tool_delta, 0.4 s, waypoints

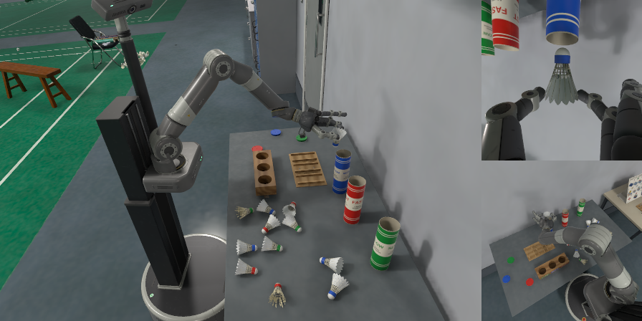R 360 792 1245, 87 26 -41, 43 -1 90, 59, tips 0 -43 176, 30 113 166, 0 39 178, -30 106 171. Base. Camera 1133, -6 59 80, 100 9 0

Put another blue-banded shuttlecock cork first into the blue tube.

R507500532506483502485t500503500m500494499r500500500 B500500500
